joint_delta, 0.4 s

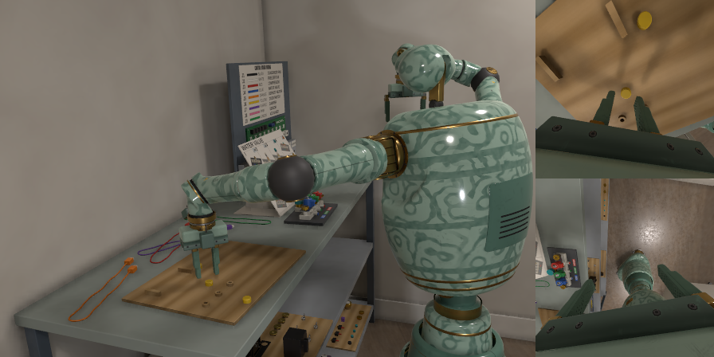R joints 139 50 -95 107 -108 135 -135, 408 -236 332, 0 0 -100, -57 -82 0, 110. L joints 88 111 -92 100 119 -91 5, 269 628 49, 1 0 -100, -19 -98 0, 35. Torso joints 286. Base. Camera -746 1048 537, 83 -50 -23, -53 -85 -6

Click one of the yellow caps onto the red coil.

L496492476497481536490500 B500500500
